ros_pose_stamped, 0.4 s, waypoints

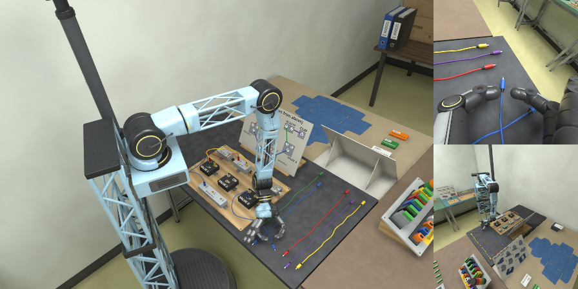R 474 -203 37, -18 -75 -64, -98 10 16, 17, tips 0 -21 158, 30 123 159, 0 19 160, -30 123 158. Camera 99 -960 1393, 17 74 -66, 94 -32 -11
pose: {position: {x: 0.4738, y: -0.2033, z: 0.0366}, orientation: {x: 0.631, y: -0.649, z: 0.225, w: 0.361}}
gripper: {position: 0.0169}
thumb: {thumb_x: 0.0000, thumb_y: -0.0214, thumb_z: 0.1578}
index: {index_x: 0.0303, index_y: 0.1227, index_z: 0.1588}
middle: {middle_x: 0.0000, middle_y: 0.0188, middle_z: 0.1603}
ring: {ring_x: -0.0303, ring_y: 0.1232, ring_z: 0.1584}

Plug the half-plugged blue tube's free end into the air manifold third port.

pose: {position: {x: 0.4739, y: -0.2062, z: 0.0246}, orientation: {x: 0.632, y: -0.649, z: 0.227, w: 0.358}}
gripper: {position: 0.0168}
thumb: {thumb_x: 0.0000, thumb_y: -0.0212, thumb_z: 0.1574}
index: {index_x: 0.0303, index_y: 0.1248, index_z: 0.1568}
middle: {middle_x: 0.0000, middle_y: 0.0190, middle_z: 0.1604}
ring: {ring_x: -0.0303, ring_y: 0.1253, ring_z: 0.1566}
